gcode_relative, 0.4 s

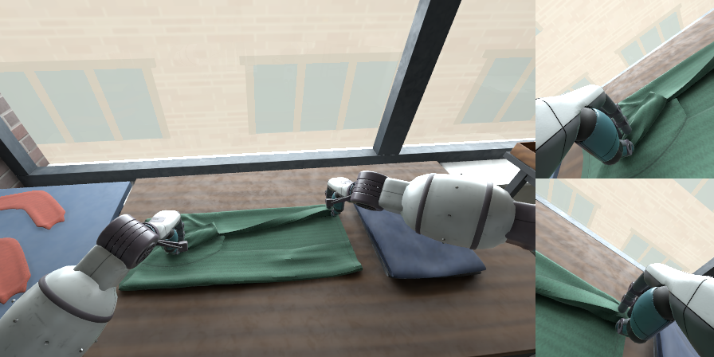R 765 -284 838, 11 0 -99, 99 0 11, 13, tips 21 41 153, 30 74 154, 6 74 155. L 656 221 847, 11 1 -99, -99 0 -11, 12, tips 21 -42 153, 30 -74 155, 6 -75 154. Base. Head -5 40. Camera 190 -8 1473, 76 -7 -64, -9 -100 0

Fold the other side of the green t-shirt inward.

T1 G91 G1 X-2.0 Y1.1 Z6.6 A0.4 B4.7 C0.0 S23.6
T1 M100 (thumb) -0.3 -7.6 0.4
T1 M100 (index) 0.0 8.4 0.1
T1 M100 (middle) 0.0 8.9 0.2
T2 G91 G1 X-1.2 Y-0.4 Z5.1 A-0.3 B4.8 C-0.1 S24.9
T2 M100 (thumb) 0.2 8.0 -0.1
T2 M100 (index) 0.0 -8.3 -0.5
T2 M100 (middle) -0.4 -8.1 -0.3
